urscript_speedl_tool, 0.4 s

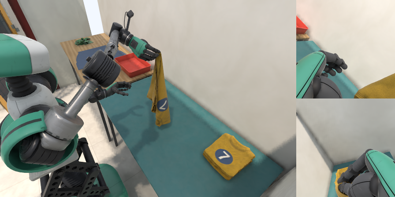R 37 341 730, 82 51 25, 29 -1 -96, 0, tips 14 41 125, 21 49 125, 5 50 126, -12 47 122, -28 49 109. L -142 619 793, 98 18 -11, -12 6 -99, 74, tips 15 -2 125, 21 -91 125, 4 -92 126, -12 -92 122, -27 -90 109. Base. Camera 1717, -1 66 75, 100 2 0

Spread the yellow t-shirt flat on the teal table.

speedl(in_tool([-0.008, 0.014, -0.003, 0.05, -0.28, -0.15]), a=5) # right
rq_move(255) # right
set_thumb([0.000, 0.000, 0.000]) # right
set_index([0.000, 0.000, 0.000]) # right
set_middle([0.000, 0.000, 0.000]) # right
set_ring([0.000, 0.000, 0.000]) # right
set_little([0.000, 0.000, 0.000]) # right
speedl(in_tool([0.000, 0.000, 0.000, 0.00, 0.00, 0.00]), a=5) # left
rq_move(56) # left
set_thumb([0.000, 0.000, 0.000]) # left
set_index([0.000, 0.000, 0.000]) # left
set_middle([0.000, 0.000, 0.000]) # left
set_ring([0.000, 0.000, 0.000]) # left
set_little([0.000, 0.000, 0.000]) # left
set_base([0.000, 0.000, 0.000])
